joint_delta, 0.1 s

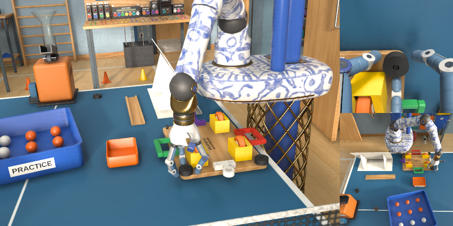R joints -64 59 -10 88 14 35 77, 340 429 33, 0 -2 -100, 87 -49 1, 54, tips 0 -35 147, 31 18 147, -30 17 146. Torso joints 592. Base. Camera 499 1306 566, -13 -92 -37, -99 16 -5

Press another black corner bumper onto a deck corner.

R515468502513486516470499t500500500i500500500m500500500 B500500500
